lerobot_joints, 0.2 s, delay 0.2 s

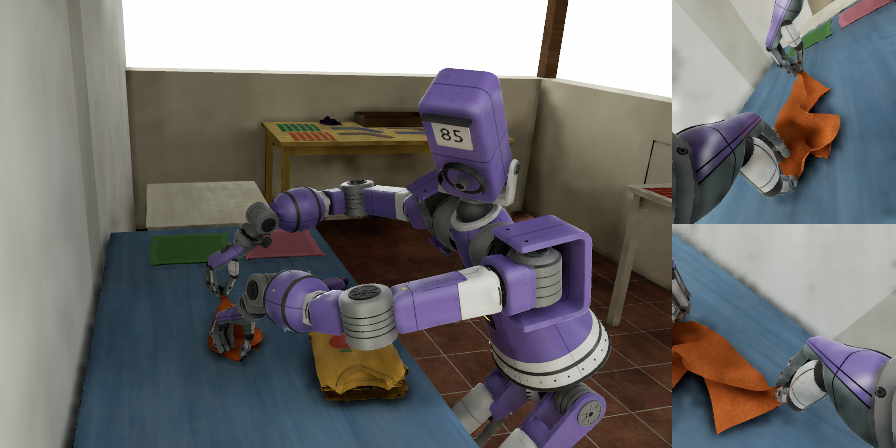R joints 92 71 -67 91 67 -51 24, 578 -400 862, 0 0 -100, 100 0 0, 0, tips 15 42 123, 20 57 126, 4 55 125, -13 50 122. L joints 110 2 -96 68 70 -42 19, 571 -174 825, 2 -3 -100, -57 82 -4, 28, tips 15 -25 124, 21 -69 125, 4 -69 125, -13 -69 122. Torso joints 370. Base. Camera 715 1058 1560, -27 -91 -32, -96 27 5
{"right_j1.pos": 92.4, "right_j2.pos": 71.3, "right_j3.pos": -67.5, "right_j4.pos": 91.5, "right_j5.pos": 66.8, "right_j6.pos": -51.2, "right_j7.pos": 24.2, "right_grip.pos": 0, "right_thumb_x.pos": 15.3, "right_thumb_y.pos": 42.1, "right_thumb_z.pos": 122.6, "right_index_x.pos": 19.9, "right_index_y.pos": 56.6, "right_index_z.pos": 125.8, "right_middle_x.pos": 4.5, "right_middle_y.pos": 55.1, "right_middle_z.pos": 125.1, "right_ring_x.pos": -12.7, "right_ring_y.pos": 49.6, "right_ring_z.pos": 121.6, "left_j1.pos": 109.9, "left_j2.pos": 2.3, "left_j3.pos": -96.3, "left_j4.pos": 68.5, "left_j5.pos": 70.3, "left_j6.pos": -42.0, "left_j7.pos": 18.7, "left_grip.pos": 30, "left_thumb_x.pos": 14.6, "left_thumb_y.pos": -25.4, "left_thumb_z.pos": 124.3, "left_index_x.pos": 20.9, "left_index_y.pos": -68.8, "left_index_z.pos": 125.3, "left_middle_x.pos": 4.1, "left_middle_y.pos": -68.9, "left_middle_z.pos": 125.3, "left_ring_x.pos": -12.8, "left_ring_y.pos": -68.9, "left_ring_z.pos": 121.7, "t1.pos": 370.4, "forward.pos": 0.0, "left.pos": 0.0, "turn_left.pos": 0.0}

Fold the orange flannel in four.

{"right_j1.pos": 92.4, "right_j2.pos": 71.3, "right_j3.pos": -67.4, "right_j4.pos": 91.4, "right_j5.pos": 66.8, "right_j6.pos": -51.2, "right_j7.pos": 24.2, "right_grip.pos": 0, "right_thumb_x.pos": 17.9, "right_thumb_y.pos": 61.4, "right_thumb_z.pos": 114.0, "right_index_x.pos": 19.6, "right_index_y.pos": 39.6, "right_index_z.pos": 118.9, "right_middle_x.pos": 4.9, "right_middle_y.pos": 48.6, "right_middle_z.pos": 122.0, "right_ring_x.pos": -12.7, "right_ring_y.pos": 50.4, "right_ring_z.pos": 121.6, "left_j1.pos": 109.5, "left_j2.pos": 2.1, "left_j3.pos": -96.4, "left_j4.pos": 68.2, "left_j5.pos": 69.9, "left_j6.pos": -41.7, "left_j7.pos": 18.8, "left_grip.pos": 30, "left_thumb_x.pos": 14.7, "left_thumb_y.pos": -25.1, "left_thumb_z.pos": 124.3, "left_index_x.pos": 20.9, "left_index_y.pos": -69.2, "left_index_z.pos": 125.3, "left_middle_x.pos": 4.1, "left_middle_y.pos": -69.2, "left_middle_z.pos": 125.3, "left_ring_x.pos": -12.8, "left_ring_y.pos": -69.0, "left_ring_z.pos": 121.7, "t1.pos": 370.5, "forward.pos": 0.0, "left.pos": 0.0, "turn_left.pos": 0.0}
